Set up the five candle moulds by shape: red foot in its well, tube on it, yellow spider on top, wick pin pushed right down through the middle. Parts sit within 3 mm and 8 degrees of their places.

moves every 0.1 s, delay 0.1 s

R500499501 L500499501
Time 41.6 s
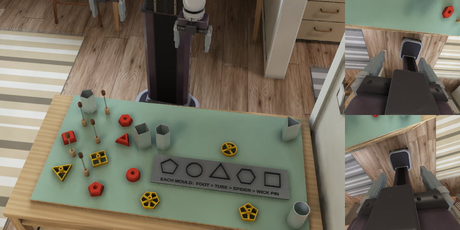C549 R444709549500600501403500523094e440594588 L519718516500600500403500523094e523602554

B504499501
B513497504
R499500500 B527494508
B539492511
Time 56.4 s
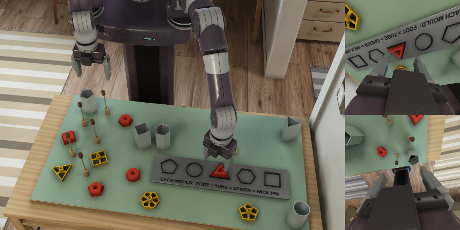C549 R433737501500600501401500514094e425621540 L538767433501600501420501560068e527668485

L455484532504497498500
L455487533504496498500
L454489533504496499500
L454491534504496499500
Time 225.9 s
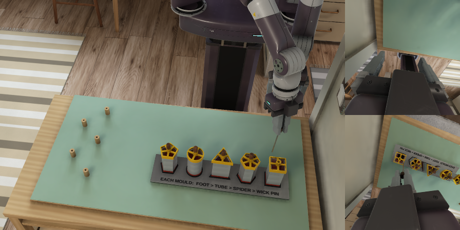C549 R582723428507598481407499464012e548639495 L597743481500600500401500514094e602622509

R504501499
hold
hold
hold
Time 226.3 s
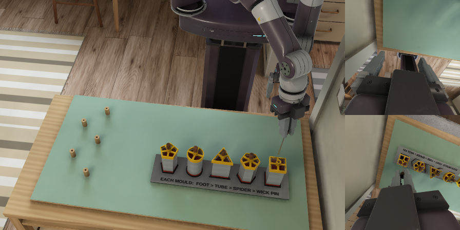C549 R585723426508598481407500463012e549642494 L597743481500600500401500514094e602622509

hold
hold
R498500502
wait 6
R500501496
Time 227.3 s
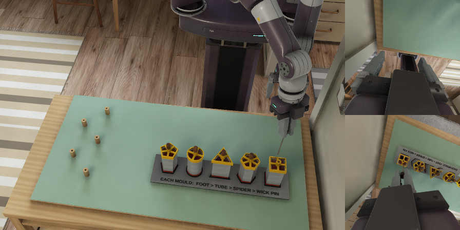C549 R585724427508598481407500463012e549642494 L597743481500600500401500514094e602622509

R502503492
R502506492
R501508495
R500508498
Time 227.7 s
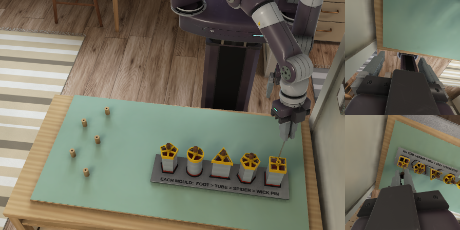C549 R585725424508598482407500463012e550646492 L597743481500600500401500514094e602622509

R500508500
R499511502
R499515502
R500523501
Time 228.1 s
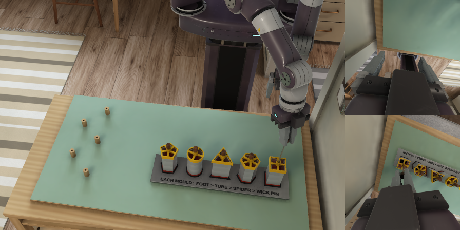C549 R586730423508598481407500463012e550649491 L597743481500600500401500514094e602622509

R500530501
R499533501
R499531501
R499525501
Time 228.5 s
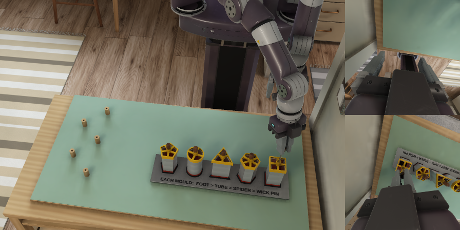C549 R586742423508598481407500463012e551656490 L597743481500600500401500514094e602622509

R500518502
R500514502
R499511501
R499508501
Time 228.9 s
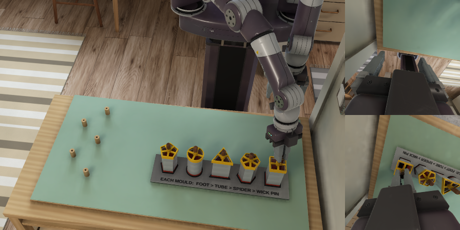C549 R586751423508598481407500463012e552663489 L597743481500600500401500514094e602622509

R499506501
R499503501
hold
hold
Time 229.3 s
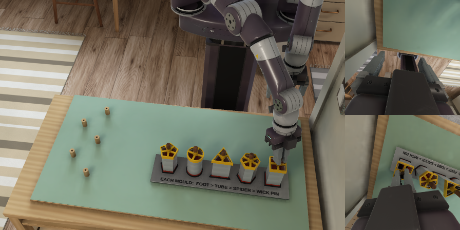C549 R586754423508598481407500463012e552665488 L597743481500600500401500514094e602622509

R499500501500500500522
hold
R499499501
hold
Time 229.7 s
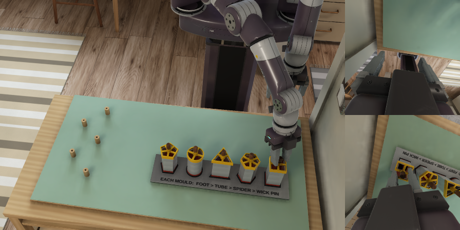C549 R586754423508598481407500463034e552665488 L597743481500600500401500514094e602622509

R499497502
R499497502
R499492501
R499486501
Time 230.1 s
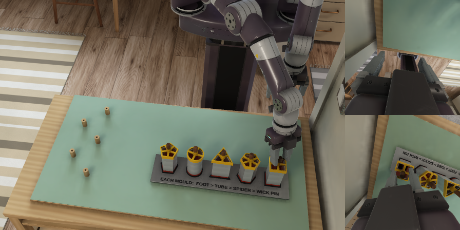C549 R586754423508598481407500463034e552665488 L597743481500600500401500514094e602622509

R499475503
R498468507500500500540
R493470519500500500540
R488479533500500500540
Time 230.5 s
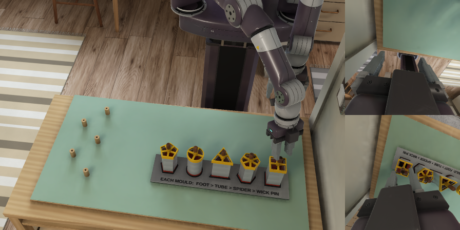C549 R586746423508598481407500463034e551657490 L597743481500600500401500514094e602622509

R485488543500500500524
R484495545
R486499540
R489500533
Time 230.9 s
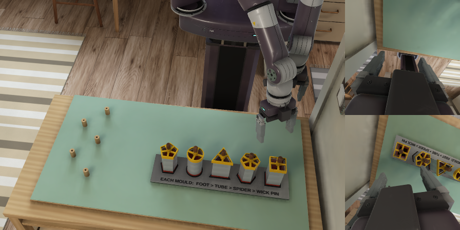C549 R580739439508598480407500463094e549639498 L597743481500600500401500514094e602622509

R492500523
R495500514
hold
R499499503
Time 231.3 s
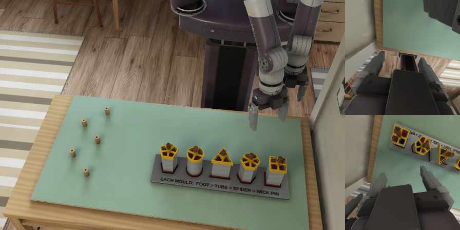C549 R577739449508598480407500463094e547633503 L597743481500600500401500514094e602622509

hold
R499499502
hold
hold
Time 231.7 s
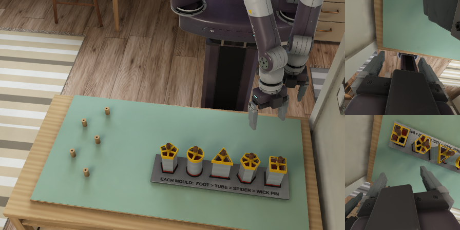C549 R577739450508598481407500463094e547633503 L597743481500600500401500514094e602622509

hold
hold
hold
hold
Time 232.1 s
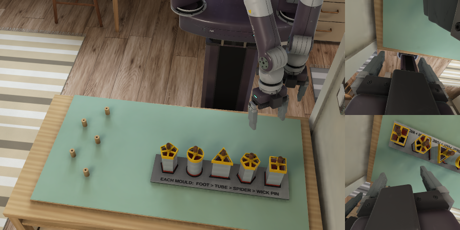C549 R577739450508598481407500463094e547633503 L597743481500600500401500514094e602622509

done
